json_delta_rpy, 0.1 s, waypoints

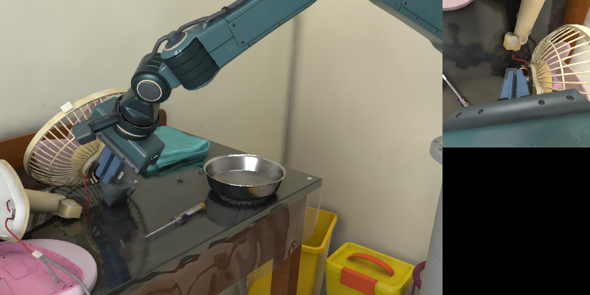R 647 37 73, 37 -44 -82, 71 -44 55, 6. Camera 537 856 426, -8 -93 -35, -100 7 4

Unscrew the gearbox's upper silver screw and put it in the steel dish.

{"arm": {"position": {"x": 1.1, "y": -1.8, "z": 0.6}, "rotation": {"roll": 5.8, "pitch": -5.7, "yaw": -12.2}, "grip": 0.06}}
